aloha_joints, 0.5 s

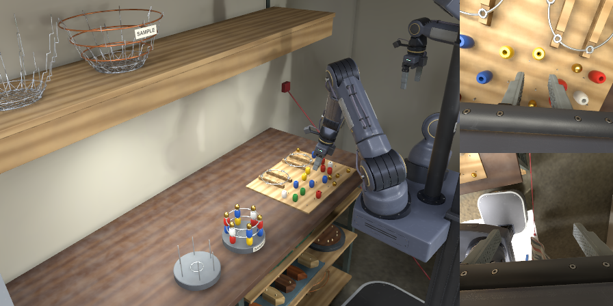R joints -17 -19 -22 103 -27 93 -6, 279 -377 377, 0 0 -100, 0 -100 0, 110. L joints -36 55 -5 102 -46 34 90, 461 -13 65, 22 8 -97, 31 -95 0, 36. Torso joints 565. Base. Camera -429 1287 993, 65 -59 -48, -69 -73 -4
[-0.628, 0.953, -0.087, 1.779, -0.803, 0.593, 1.570, 0.33, -0.301, -0.336, -0.391, 1.792, -0.477, 1.618, -0.109, 1.00, 0.565, 0.000, 0.000, 0.000]

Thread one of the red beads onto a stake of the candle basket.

[-0.628, 0.981, -0.029, 1.739, -0.831, 0.595, 1.443, 0.33, -0.300, -0.336, -0.392, 1.792, -0.477, 1.619, -0.109, 1.00, 0.565, 0.000, 0.000, 0.000]
